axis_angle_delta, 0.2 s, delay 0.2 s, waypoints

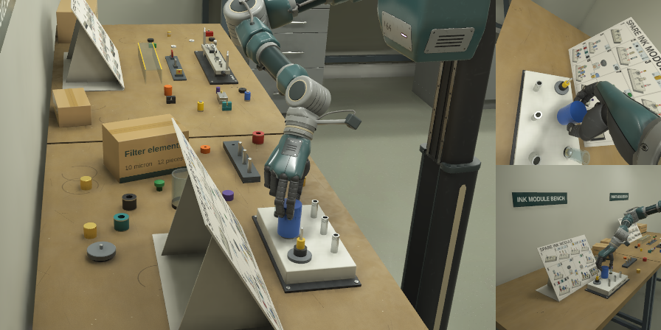R 398 205 103, 1 -2 -100, 62 78 -1, 45, tips 16 17 124, 24 77 125, 6 77 126, -10 40 64, -21 39 58. Base. Camera 891 1407 803, -28 -86 -43, -95 29 5

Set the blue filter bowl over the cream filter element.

position: 0.1 0.2 0.2; rotation: 0.03 0.03 1.00 21.0; gripper: 2.7; thumb: 0.0 0.6 0.0; index: -0.1 -0.4 0.0; middle: 0.0 -0.5 -0.1; ring: 0.0 0.0 0.2; little: 0.0 0.0 0.2
